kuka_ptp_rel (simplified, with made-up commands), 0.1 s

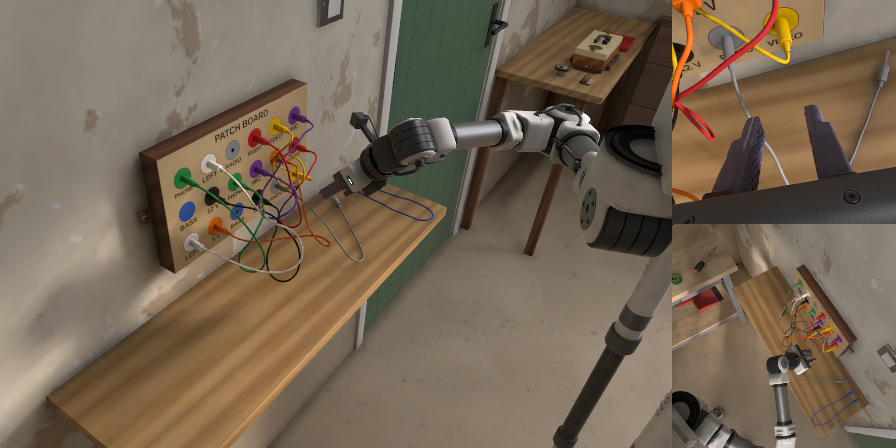R joints 81 81 -87 135 -136 82 -111, 722 -122 1004, 67 -19 -72, -27 -96 0, 34. Torso joints 690. Base. Camera 417 737 1608, 26 -75 -61, -93 -36 5

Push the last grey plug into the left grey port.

PTP_REL {A1 3.01, A2 -1.02, A3 -1.44, A4 -0.16, A5 -1.50, A6 -1.24, A7 -0.86}
